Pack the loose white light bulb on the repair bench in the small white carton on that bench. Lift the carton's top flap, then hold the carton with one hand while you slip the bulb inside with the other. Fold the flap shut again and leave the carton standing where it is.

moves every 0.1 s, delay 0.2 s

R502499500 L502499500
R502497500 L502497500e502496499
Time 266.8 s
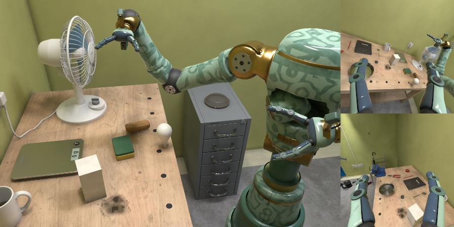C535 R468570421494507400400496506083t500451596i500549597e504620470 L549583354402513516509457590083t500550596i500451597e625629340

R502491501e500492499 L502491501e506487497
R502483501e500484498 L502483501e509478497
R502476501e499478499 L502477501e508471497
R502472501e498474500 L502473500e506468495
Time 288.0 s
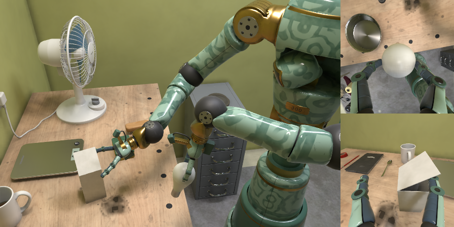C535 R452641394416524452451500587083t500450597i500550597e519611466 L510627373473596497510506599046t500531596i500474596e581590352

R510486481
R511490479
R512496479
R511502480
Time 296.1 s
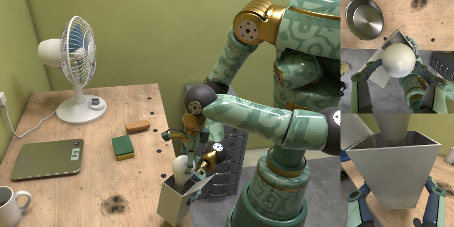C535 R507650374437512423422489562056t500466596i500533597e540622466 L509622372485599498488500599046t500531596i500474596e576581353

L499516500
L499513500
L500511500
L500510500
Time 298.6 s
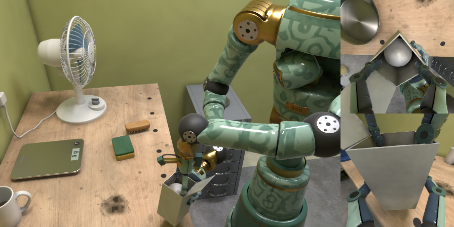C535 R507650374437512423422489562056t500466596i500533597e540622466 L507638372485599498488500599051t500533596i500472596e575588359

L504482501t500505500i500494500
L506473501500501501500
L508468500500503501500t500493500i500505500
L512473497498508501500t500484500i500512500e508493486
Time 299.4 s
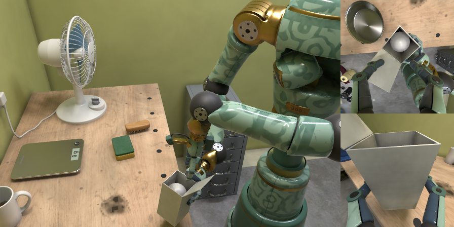C535 R507650374437512423422489562056t500466596i500533597e540623466 L512623371481598497503504600036t500523596i500477597e579583351

L514492492495518503500t500489500i500505500
L515493491495518503500t500495500
L517495490495517503500t500495498i500509497
L521500486496514502500t500497500i500502500
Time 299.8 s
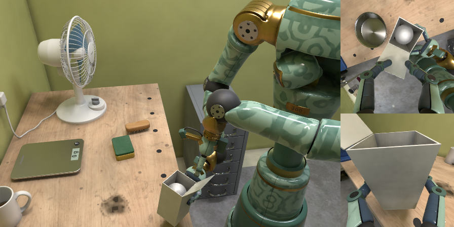C535 R507650374437512423422489562056t500466596i500533597e540623466 L517620367475597495529512595017t500515596i500487597e585581344

L522506484497510502500t500495499i500505499
L515513488t500492498i500508497
L505517496t500500501i500498501
L494513504
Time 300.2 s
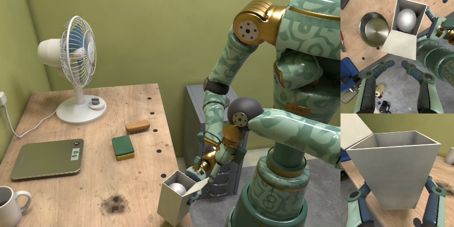C535 R507650374437512423422489562056t500466596i500533597e540623466 L525621361471596495545519587008t500510596i500492596e594580338

L487504510
L483496515500500501500
L482490517t500501500
L480491518500500502500
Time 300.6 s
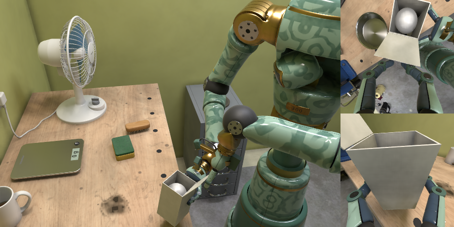C535 R507650374437512423422489562056t500466596i500533597e540623466 L522626363471596495545518587010t500511597i500490597e593583339

L479496518
L479503518499500502500
L480509516499500502500
L483514513500500502500
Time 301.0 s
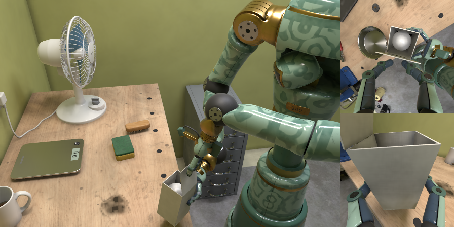C535 R507650374437512423422489562056t500466596i500533597e540623466 L512623370469595495545520587012t500512597i500489597e584581345

L487516510500500502500
L492515506
L495512503
L498509501
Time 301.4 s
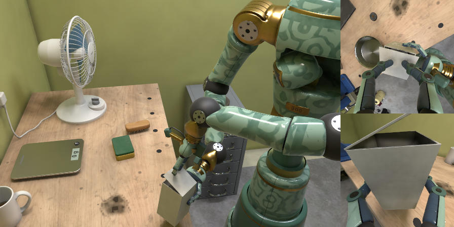C535 R507650374437512423422489562056t500466596i500533597e540623466 L505630376467594494545521587012t500512597i500489597e578584353

L500506500
hold
L502500501
hold
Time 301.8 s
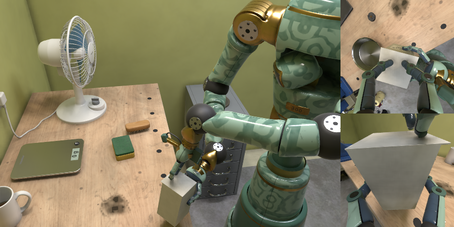C535 R507650374437512423422489562056t500466596i500533597e540623466 L504633376467594494544521587012t500511596i500489597e576585355

hold
L501493500
R500499501 L502485500
R494499504500502500500 L503475500e501492495
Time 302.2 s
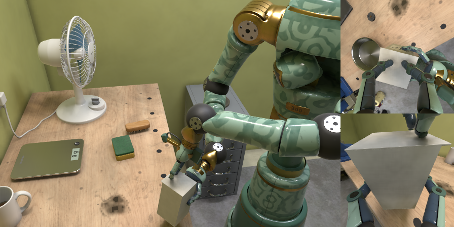C535 R507650374437512423422489562056t500466596i500533597e540623466 L504633376467594494544521587011t500511596i500489597e576586355

R485498507500504499500 L506467499t500506500i500494500
R474497511500506498500e488495502 L516464497t500517500i500482500
R464497515500508498500 L526465495t500528500i500471500
R458496518500509497500 L529470495t500531500i500467500
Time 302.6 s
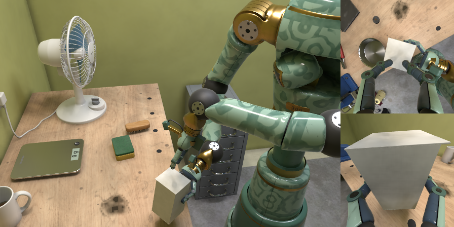C535 R502650376434513426425490565056t500466596i500533597e539622467 L505622376467594494545521587017t500515597i500487597e577582353

R454495519499510496500 L527476496i500476499
R451496520499511496500 L520483497t500511499
R451496520499511497500 L513489498
R452496521500511497500 L507495499
